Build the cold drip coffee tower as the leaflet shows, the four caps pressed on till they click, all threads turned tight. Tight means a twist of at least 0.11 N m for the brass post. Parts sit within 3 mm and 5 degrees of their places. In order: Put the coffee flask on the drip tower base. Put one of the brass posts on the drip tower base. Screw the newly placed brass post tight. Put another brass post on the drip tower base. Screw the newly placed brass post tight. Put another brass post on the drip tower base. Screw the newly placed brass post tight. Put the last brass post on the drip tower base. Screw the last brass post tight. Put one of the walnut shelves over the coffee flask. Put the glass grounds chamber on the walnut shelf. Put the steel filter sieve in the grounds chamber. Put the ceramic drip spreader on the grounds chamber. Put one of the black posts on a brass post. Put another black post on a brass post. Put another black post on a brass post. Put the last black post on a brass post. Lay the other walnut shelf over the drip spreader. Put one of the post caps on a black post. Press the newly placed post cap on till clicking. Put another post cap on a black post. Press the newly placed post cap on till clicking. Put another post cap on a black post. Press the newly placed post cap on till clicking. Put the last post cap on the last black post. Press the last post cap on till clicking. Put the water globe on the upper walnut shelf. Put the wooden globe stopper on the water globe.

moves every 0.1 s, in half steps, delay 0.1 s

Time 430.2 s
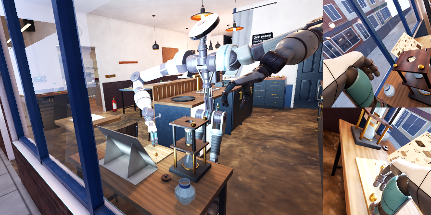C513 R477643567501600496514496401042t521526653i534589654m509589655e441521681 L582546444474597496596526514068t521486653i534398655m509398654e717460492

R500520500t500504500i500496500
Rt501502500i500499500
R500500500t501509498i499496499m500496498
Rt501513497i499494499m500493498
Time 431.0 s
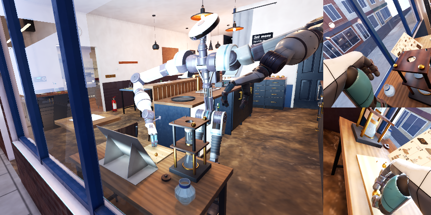C513 R477647567500600495514495401015t522543651i533580654m509578653e441524680 L582546444474597496596526514068t521486653i534398655m509398654e717460492

Rt500506499i500496499m500496499
Rt502519495i499490498m500490497
Rt502517495i499491498m500491497
Rt501515495i499491498m500491497
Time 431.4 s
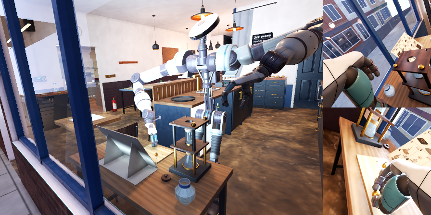C513 R477647567500600495514495401013t522544651i533578653m509576653e441524680 L582546444474597496596526514068t521486653i534398655m509398654e717460492

Rt501515495i499490498
Rt501516495m499491497
Rm499491497
Rt502518494i498490497m499490497
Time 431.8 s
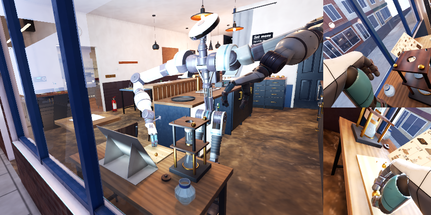C513 R477647567500600495514495401012t522543652i534577654m509575653e441524680 L583546444474597496596526514068t521486653i534398655m509398654e717460492

hold
hold
R505476491e493484494
R508448479
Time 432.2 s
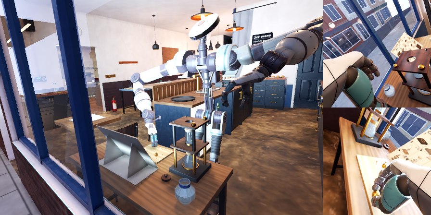C513 R477645566501600495514495401012t522543652i533577654m508575654e441523680 L582546444474597496596526514068t521486653i534398655m509398654e717460492

R515424463500502500500
R521414454
R523408448500504500500
R523408446
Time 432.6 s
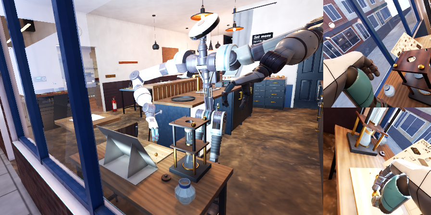C513 R481627557500600495512495401012t522543652i533577654m508575654e439517678 L583546444474597496596526514068t521486653i534398655m509398654e717460492

R525410447500502500500e482478466
R523408446500504500500
R523408446
R523408446501502498500
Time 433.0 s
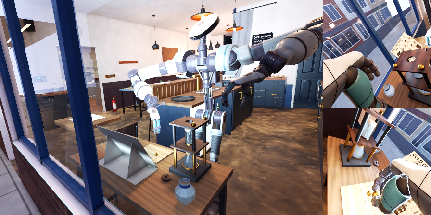C513 R485609547500600495510495401012t522543652i533577654m508575654e436514673 L582546444475597496596526514068t521486653i534398655m509398654e717460492

R523408446500504500500
R524410444500504500500e483476443
R524412442e483472435
R528416437500504500500e483474427
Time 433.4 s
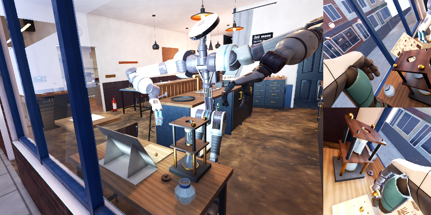C513 R490589535500600495507495400012t522543652i533577654m508575654e432510662 L582546444474597496596526514068t521486653i534398655m509398654e717460492

R532424430
R532432422500504500500
R534442416500506500500
R537450413500506500500e496484387
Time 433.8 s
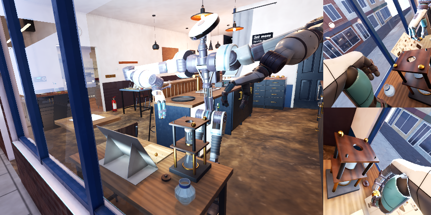C513 R497573519500600495504495400012t522543652i533577654m508575654e429505644 L582546444475597496596526514068t521486653i534398655m509398654e717460492

R540458409500504500500e502484382
R543464406498504499500e510490382
R543470404498506501500e516494384
R538472407498506501500e522492390
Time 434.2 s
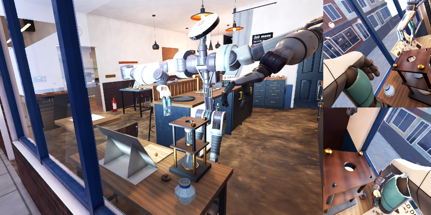C513 R506564496500600496500496400012t522543652i533577654m508575654e430502612 L582546444475597496596526514068t521486653i534398655m509398654e717460492

R533486426500504500500e522498415
R523500446500504500500e519504441
R512512472e510512470
R504522493e503516490
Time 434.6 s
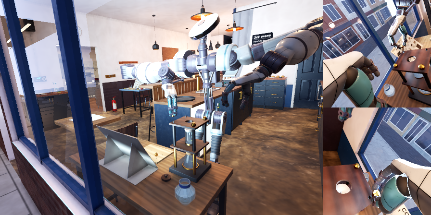C513 R512562483500600496497496400012t522543652i533577654m508575654e433501599 L583546444474597496596526514068t521486653i534398655m509398654e717460492

R499518502
hold
R500500500498500499500
hold
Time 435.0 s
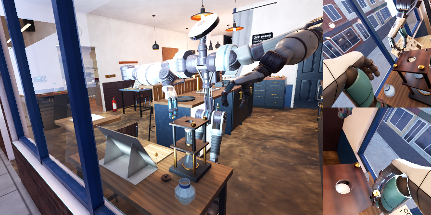C513 R512565483500600496497496400012t522543652i533577654m508575654e434503597 L582546444474597496596526514068t521486653i534398655m509398654e717460492

hold
R498506499
R498512499
R500514500
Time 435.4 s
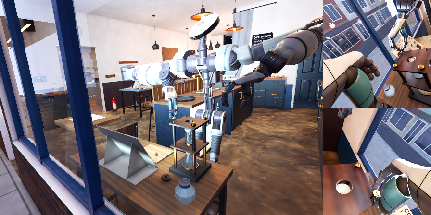C513 R512566483500600495497495400012t522543652i533577654m508575654e434504598 L583546444474597496596526514068t521486653i534398655m509398654e717460492

R501510498
R501510498
R500510500
R500508500
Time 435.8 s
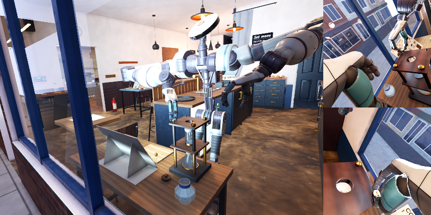C513 R512569483500600495497495400012t522543652i533577654m508575654e434506598 L582546444474597496596526514068t521486653i534398655m509398654e717460492

R500506500
R500504500
hold
hold
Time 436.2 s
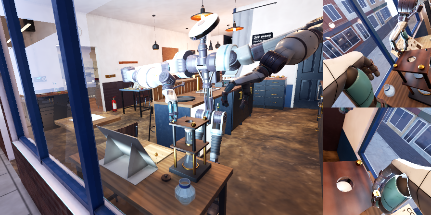C513 R512570483500600495497495400012t522543652i533577654m508575654e434507598 L582546444474597496596526514068t521486653i534398655m509398654e717460492

R500500500t501513496i499492498m500493497
Rt500505499i500497499m500498499
Rt500499500i500501500m500501500
hold
Ri500501500m500501500
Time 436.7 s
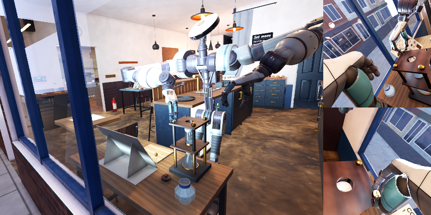C513 R512570483500600495497495400015t522541652i534578654m509576654e434507598 L582546444474597496596526514068t521486653i534398655m509398654e717460492

Rt500500499i500501500
Rt500498500i500503500m500503500
Rt500496500i499505500m500504500
Rt500496500i500504500m500504500
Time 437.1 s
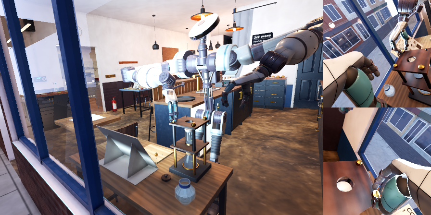C513 R512570483500600495497495400020t522539652i534581654m509579654e434507598 L582546444474597496596526514068t521486653i534398655m509398654e717460492

Rt500496501i500501500m500503500
Rt500496501m500502500
Ri500500501m500502500
Ri500501500
Rt500498500
hold
R500496500
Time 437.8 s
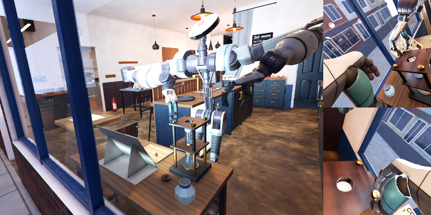C513 R512570483500600495497495400029t521533653i534583654m509583654e434507598 L582546444474597496596526514068t521486653i534398655m509398654e717460492

R500492500
hold
hold
hold
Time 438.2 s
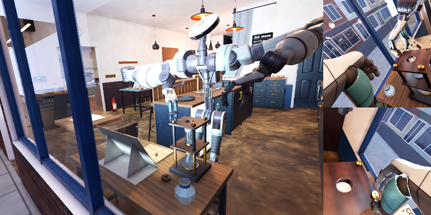C513 R512569483500600495497495400030t521533653i534583654m509583654e434506598 L582546444474597496596526514068t521486653i534398655m509398654e717460492

R500500500t500503500i500498500m500498500
Rt500504500i500496500m500496500
hold
Rt500503500i500496500m500496500
Rt500503500i500496500m500496500
Ri500496500m500496500
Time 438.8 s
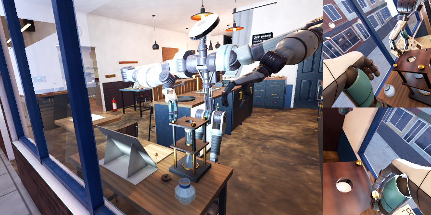C513 R512569483500600495497495400022t521536653i534579654m509579654e434506598 L582546444474597496596526514068t521486653i534398655m509398654e717460492

Rt500503500i500496500m500496500
Rt500503500i500496500m500496500
Rt500503500i500496500m501496500
Rt500503500i500496500m501496500
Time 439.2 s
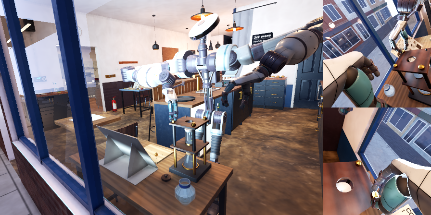C513 R512569483500600495497495400012t522540653i534574654m509573654e434506598 L582546444474597496596526514068t521486653i534398655m509398654e717460492

Rt500503500i500496500m500496500
Rt500503500i500501500m500495500
Rt500499500m500495500
Rm500494500
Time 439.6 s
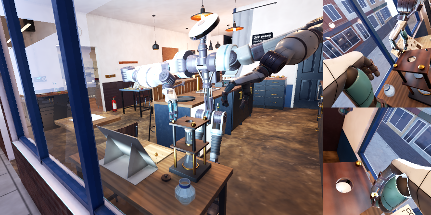C513 R512569483500600495497495400008t522542653i534571655m509570655e434506598 L582546444474597496596526514068t521486653i534398655m509398654e717460492

Rt500506498i499496499m499497498
hold
hold
Rt500505499
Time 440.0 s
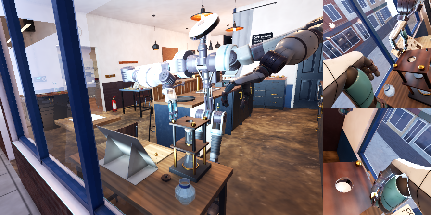C513 R512569483500600495497495400005t522543653i533571654m509567654e434506598 L582546444474597496596526514068t521486653i534398655m509398654e717460492

hold
hold
hold
hold
R500504500
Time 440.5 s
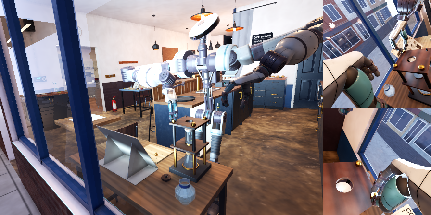C513 R512569483500600495497495400005t522544653i533571654m509568654e434506598 L582546444474597496596526514068t521486653i534398655m509398654e717460492

R500512500
R500520500
R500526500i500497499
R499530502
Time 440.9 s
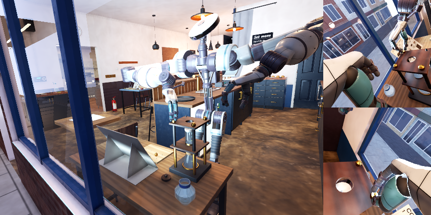C513 R512569483500600494497494400005t522544653i533571654m508568654e434507598 L583546444474597496596526514068t521486653i534398655m509398654e717460492

hold
R498522501e501502498
R498512501
R500504500t500502500i500498500m500499500
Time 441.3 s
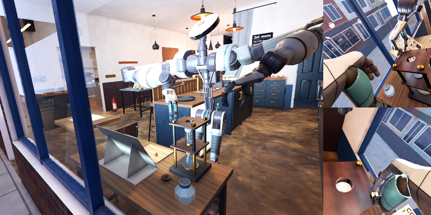C513 R512570483500600494497494400005t522544652i534571654m508568654e434507598 L583546444474597496596526514068t521486653i534398655m509398654e717460492

R500498500t500500499i500499500m500500499
R500496500t500499500i500501500m500501500
hold
Rt500499500i500501500m500501500
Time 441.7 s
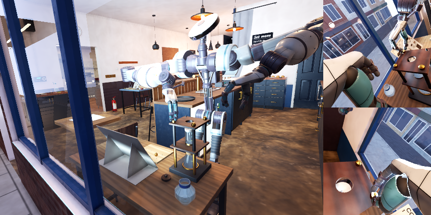C513 R512569483500600495497495400007t521543652i534572655m509569654e434506598 L582546444474597496596526514068t521486653i534398655m509398654e717460492

Rt500498500i500502500m500502500
Rt500495500i500506499m500506499
Rt500491501i500510500m500514500
Rt500490500i500510500m500513500
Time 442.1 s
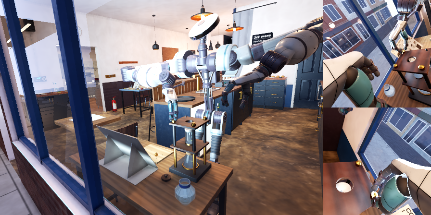C513 R512569483500600495497495400014t521540652i534576654m509573653e434506598 L582546444474597496596526514068t521486653i534398655m509398654e717460492

Rt500493501m500509501
hold
hold
R499474502t500499500i500501500
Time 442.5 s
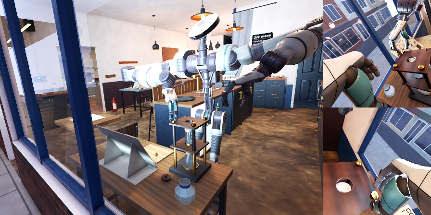C513 R512569483500600495497495400033t521531653i534584654m509585654e434506598 L582546444474597496596526514068t521486653i534398655m509398654e717460492

R496450507500496500500t500496500i500505500m500504500
R483448524500486500500t500495500i500506500m500505500
R468466547500476500500e478464571
R452494568500466500500e475474599
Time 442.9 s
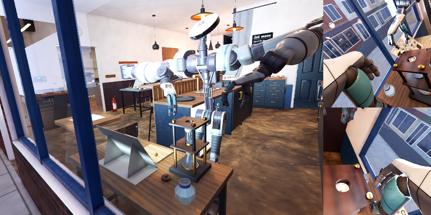C513 R510560487500600495504495400041t521527653i534590654m509589654e433501601 L583546444474597496596526514068t521486653i534398655m509398654e717460492

R441522579500458500500
R443548580502458499500
R450562569502462499500
R460582555502468499500
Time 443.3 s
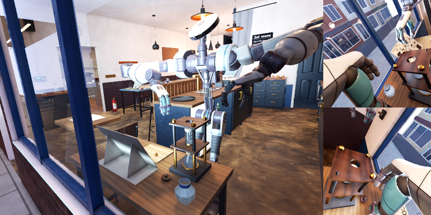C513 R497567505501600495536495407043t521526653i534591654m509590654e428499628 L582546444474597496596526514068t521486653i534398655m509398654e717460492

R467594543501476498500e501528548
R473600536501480498500
R474600534502482501500
R476602535502482501500
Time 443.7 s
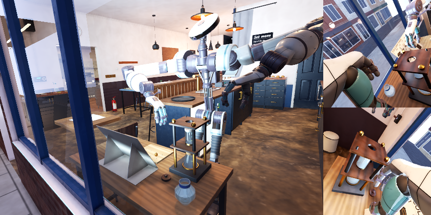C513 R491589513502600496551495414043t521526653i534591654m509590654e429507637 L583546444474597496596526514068t521486653i534398655m509398654e717460492

R476600533500482500500e504534514
R476600533500484500500e506532510
R476600533500484500500e508538508
R478600533500482500500e509542507
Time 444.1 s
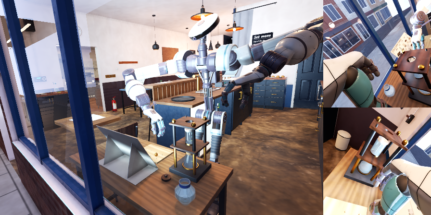C513 R486608520503600496561495421043t521526653i534591654m509590654e429512639 L582546444474597496596526514068t521486653i534398655m509398654e717460492

R479600531502482501500
R480596528502486501500
R484590520500488500500
R490572514e510536494
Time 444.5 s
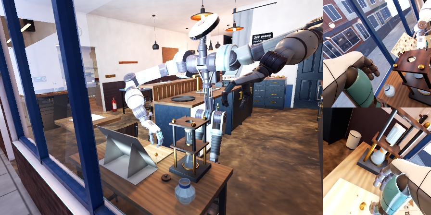C513 R482629526504600497570495429043t521526653i534591654m509590654e431522640 L582546444474597496596526514068t521486653i534398655m509398654e717460492

R496550505e507522491
R500524500e504508493
hold
hold
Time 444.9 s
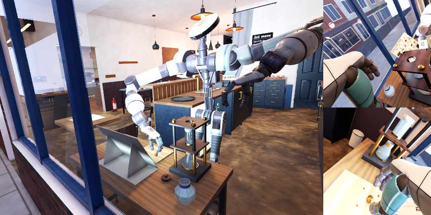C513 R481638527504600497571495430043t521526653i534591654m509590654e433528639 L582546444474597496596526514068t521486653i534398655m509398654e717460492

hold
R501520502
R501538502t500504500i500499500m500499500
R502542501t500505500i500496500m500495500
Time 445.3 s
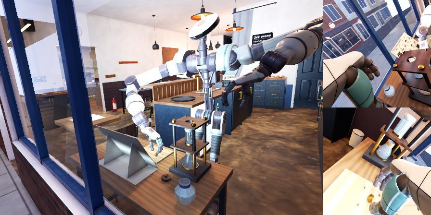C513 R482641528504600497571495430043t521526653i534591654m509590654e433529639 L583546444474597496596526514068t521486653i534398655m509398654e717460492

R499532498
R500520500i500496500
Rt500502500i499500500m501500500
Rt501507499i499498500m500498499
